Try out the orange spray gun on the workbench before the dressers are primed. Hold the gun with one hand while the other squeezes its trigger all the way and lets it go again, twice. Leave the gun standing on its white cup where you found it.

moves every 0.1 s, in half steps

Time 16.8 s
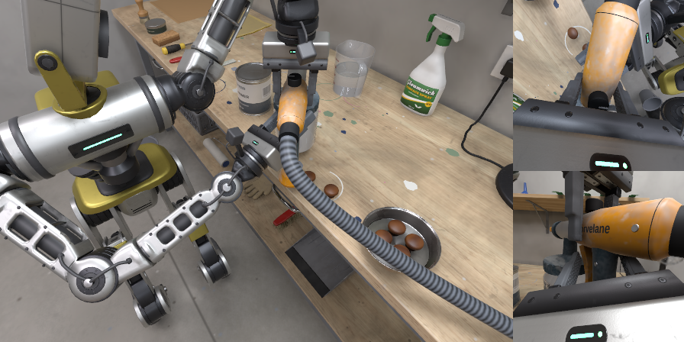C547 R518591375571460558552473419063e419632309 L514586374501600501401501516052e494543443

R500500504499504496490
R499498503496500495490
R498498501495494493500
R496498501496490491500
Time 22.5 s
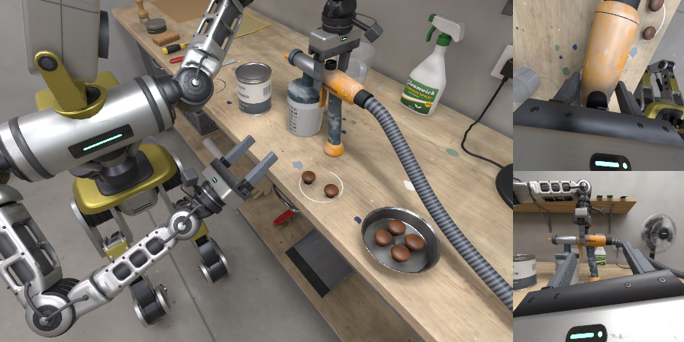C547 R498602360573459554549476416081e397645298 L539599410500600498415499447078e487555459

hold
hold
hold
L500488500
L500472500
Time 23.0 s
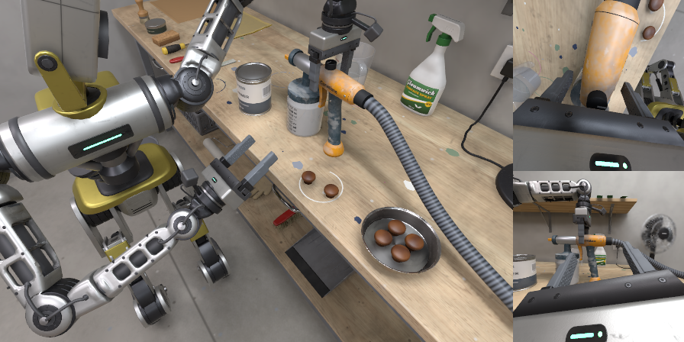C547 R498602360573459554549476416081e397645298 L539598410500600498415499447086e486555459

L498450501
L498430501
L485420500
L469422497
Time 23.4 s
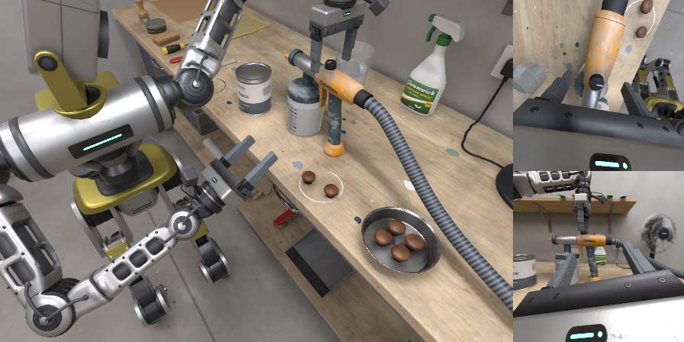C547 R498602360573459554549477416081e397645298 L539586410500600498415499447086e486551456

L451442496
L440466496
L447482495
L460490496e482502509
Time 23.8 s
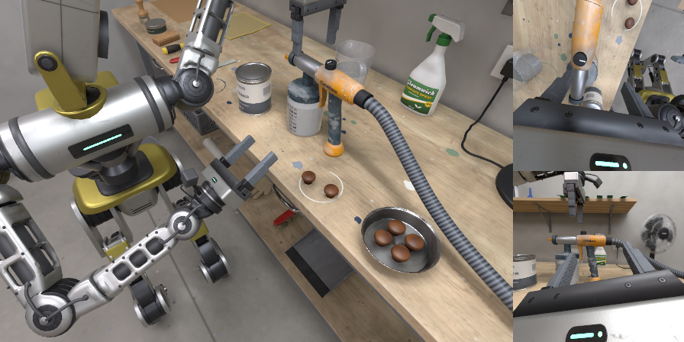C547 R498602360573459554549476416081e397645298 L527575409500600498415499447086e479547457

L480496497500500500500e495506509
Le501504504
hold
L500500500
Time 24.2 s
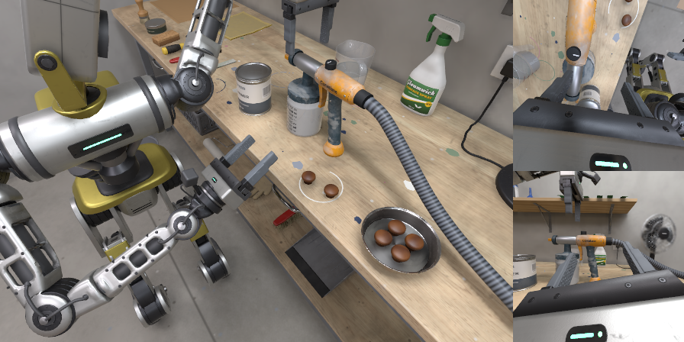C547 R498602360573459554549476416081e397645298 L524574409500600498415499447086e478548458

hold
hold
hold
hold
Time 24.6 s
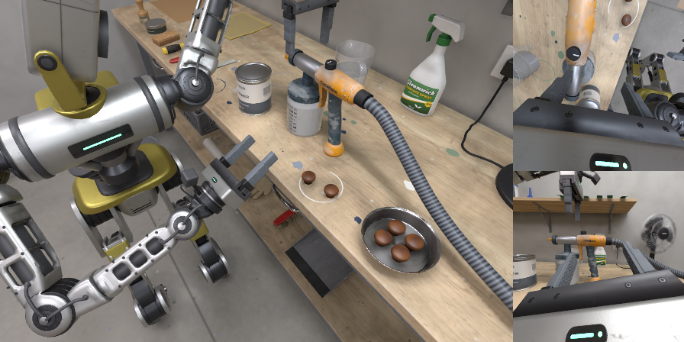C547 R498602360573459554549477416081e397645298 L524574409500600498415499447086e478548458

hold
hold
hold
hold
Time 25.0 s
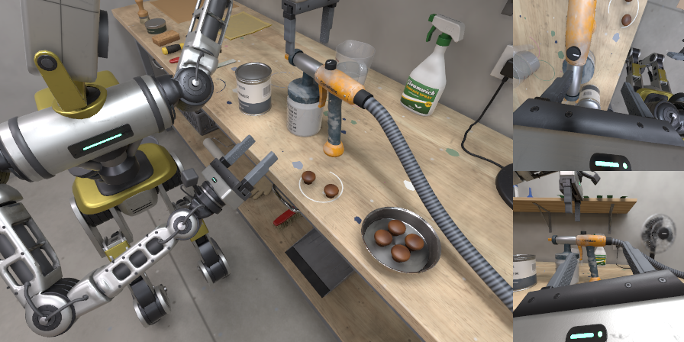C547 R498602360573459554549477416081e396645298 L524574409500600498415499447086e478548458

done
